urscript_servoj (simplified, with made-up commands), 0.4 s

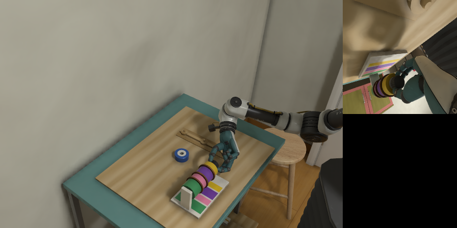R joints 16 31 86 97 -96 154, 467 -204 94, 50 87 0, -64 37 -67, 26, tips 13 26 124, 23 67 125, 6 67 125, -10 43 56, -22 42 51. Torso joints 386. Base. Camera 501 689 1021, 11 -78 -62, -99 -15 2
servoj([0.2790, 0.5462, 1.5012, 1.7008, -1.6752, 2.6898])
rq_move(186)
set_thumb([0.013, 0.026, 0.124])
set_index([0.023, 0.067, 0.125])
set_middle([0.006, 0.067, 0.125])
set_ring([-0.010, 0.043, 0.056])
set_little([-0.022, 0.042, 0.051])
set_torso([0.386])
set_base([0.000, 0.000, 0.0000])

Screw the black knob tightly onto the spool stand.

servoj([0.2159, 0.5572, 1.6165, 1.6071, -1.5814, 2.5728])
rq_move(167)
set_thumb([0.014, 0.023, 0.124])
set_index([0.024, 0.071, 0.125])
set_middle([0.006, 0.069, 0.125])
set_ring([-0.010, 0.041, 0.056])
set_little([-0.022, 0.041, 0.052])
set_base([0.000, 0.000, -0.0002])
